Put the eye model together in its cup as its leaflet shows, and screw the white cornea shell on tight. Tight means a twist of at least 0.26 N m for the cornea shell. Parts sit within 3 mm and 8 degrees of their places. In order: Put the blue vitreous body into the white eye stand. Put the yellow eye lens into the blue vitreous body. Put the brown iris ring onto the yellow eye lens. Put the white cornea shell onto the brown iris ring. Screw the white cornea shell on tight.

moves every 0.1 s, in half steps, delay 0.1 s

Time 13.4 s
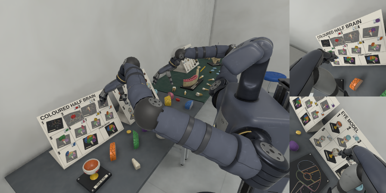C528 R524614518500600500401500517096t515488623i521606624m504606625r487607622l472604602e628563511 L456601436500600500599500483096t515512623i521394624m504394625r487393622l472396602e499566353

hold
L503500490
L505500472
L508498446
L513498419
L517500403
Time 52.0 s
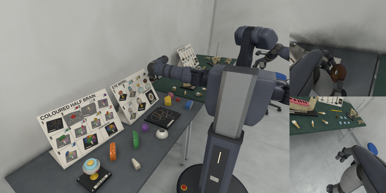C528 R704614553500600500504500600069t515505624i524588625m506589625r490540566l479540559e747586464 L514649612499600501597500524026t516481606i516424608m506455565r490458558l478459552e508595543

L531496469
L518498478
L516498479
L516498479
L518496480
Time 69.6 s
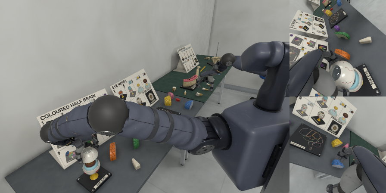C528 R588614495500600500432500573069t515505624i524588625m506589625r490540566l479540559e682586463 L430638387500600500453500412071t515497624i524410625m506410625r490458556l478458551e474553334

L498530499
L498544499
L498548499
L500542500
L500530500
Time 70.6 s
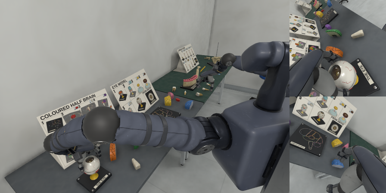C528 R588614495500600500432500573069t515505624i524588625m506589625r490540566l479540559e682586463 L429652387499600500430500429071t516497624i523410625m506410625r490458556l478458551e467564338

L500502500498608499500
L501502498498612499500
L501502498500612500500
L501502498498610499500
L499502498498610501500
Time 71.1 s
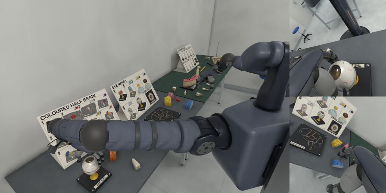C528 R588614495500600500432500573069t515505624i524588625m506589625r490540566l479540559e682586463 L430652387500600501403500523071t515497624i523410625m506410625r490458556l478458551e460580346

L497500497498612501500e497494528
L498500499499612502500e507436543
L500502500498612501500e514420541
L498500499498614499500
L498500499498614499500
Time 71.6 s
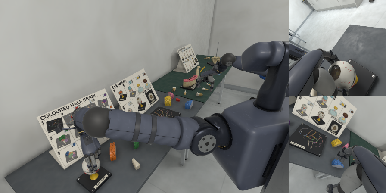C528 R588614495500600500432500573069t515505624i524588625m506589625r490540566l479540559e682586463 L430653387500600500470500596071t514496624i523410625m505410625r490458556l478458551e461569353

L497500497500612500500
L498500499500610500500
L498500499499610502500
L498500499499612502500
L498500499500612500500
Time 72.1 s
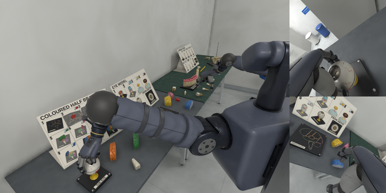C528 R588614495500600500432500573069t515505624i524588625m506589625r490540566l479540559e682586463 L429653387499600500568500573071t514497624i523411625m505411625r490458556l478458551e469554347

L498500501500610500500
L498498501499610502500
L498498501499604502500
L500500500500590500500t502489501i500505501m500504500
L502502501500554500500t500496500i500502500m500501500
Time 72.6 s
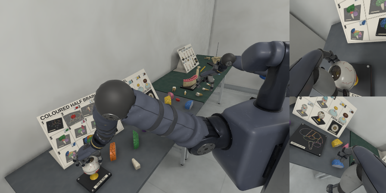C528 R588614495500600500432500573069t515505624i524588625m506589625r490540566l479540559e682586463 L429653386500600500599500485072t515498624i523411625m506411625r490458556l478458551e479544336

Lt499501500i500499500m500499500
L502504501t498503500i500498500m500498500
L502502501502494501500t499504500i500497500m500497500
L502500501500462500500t499504500i500496500m500496500
L500500500500426500500t500503500i500496500m500496500r500500503l501502502
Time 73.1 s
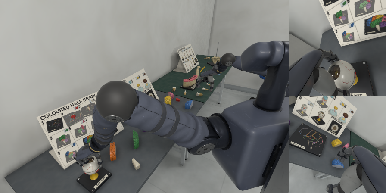C528 R588614495500600500432500573069t515505624i524588625m506589625r490540566l479540559e682586463 L430653386500600500599500489080t514502624i523407625m505407625r490458556l478458551e479545336

L499502502500402500500t500501500m501497500r500501504l500501503
L499502502500392500500t501499500i500499500r500502507l501502506
L500502500500388500500r500500504l500501503
L501500498500388500500r500500504l501502503
L502500499501388498500r500500502l501501503
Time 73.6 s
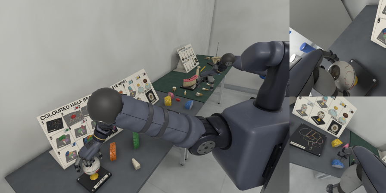C528 R587614495500600500432500573069t515505624i524588625m506589625r490540566l479540559e682586463 L429653386499600500565500576082t515502624i523404625m506404625r490459563l478461556e468556346

L502500501501386498500r500500502
L500502500501386498500r500500502
L500502500501388498500l500500501
L501502498501390498500r500501501e483544518
L501500498500390500500e489528518
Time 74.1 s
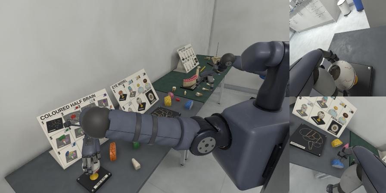C528 R587614495500600500432500573069t515505624i524588625m506589625r490540566l479540559e682586463 L430653386500600500466500594082t515502624i523404625m506404625r490459566l479461559e461572352

L500498500500390500500
L500500500500390500500
L500500500500390500500
L500500500500390500500
L500498500502390501500
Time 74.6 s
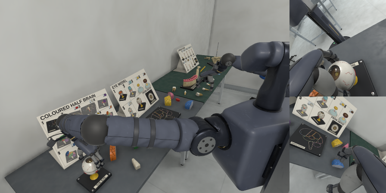C528 R587614495500600500432500573069t515505624i524588625m506589625r490540566l479540559e682586463 L430653387500600499402500518082t515502624i523404625m506404625r490460566l479461559e460575349

L500498500502390501500
L501498498502390501500
L501500498502390501500t500494501i500506501m500504500
L501500498502396501500t500493501m500505500
L502500499500410500500t500494500i500506500
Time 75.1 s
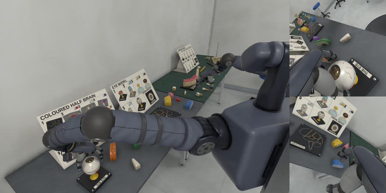C528 R587614495500600500432500573069t515505624i524588625m506589625r490540566l479540559e682586463 L429653387500600500433500426075t515498625i523408626m506407625r490460566l479461559e467562340

L502498499500446500500t500501500i500499500m500505500
Lm500501500
L500500500502498501500t501496500i500501500m500502499
Lt501490500i500504500m500504499r500500498l500499498
Lt501487500i500506500m500506499r500500497l501500497
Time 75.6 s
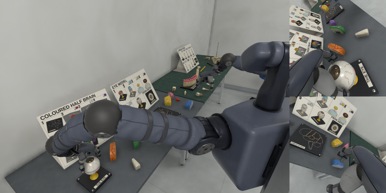C528 R587614495500600500432500573069t515505624i524588625m506589625r490540566l479540559e682586463 L429653386500600500453500412073t515497624i523409625m507409625r490460566l479461559e470558337

L502500501500508500500t501487501i500506501m500508500l501499497
L502500501500540500500t501484500i500508500m500509499r500500497l501499497
L502500501500576500500r500500497
L502500501498598499500t500481499i500509500m500510499l500500498
L502500501498606499500r500500497l500500498
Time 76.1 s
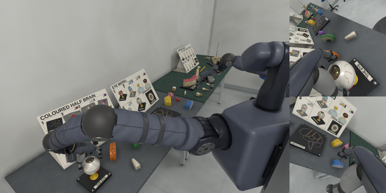C528 R587614495500600500432500573069t515505624i524588625m506589625r490540566l479540559e682586463 L429653387500600500417500444071t515497625i524410625m506410625r490460561l479460555e465565342

L502500499500610500500e473550539
L502500499500612500500i499508500r500499497l500499498
L502500499498612499500
L501498498498610499500
L500498500499612502500m500508500r500499498l500499499
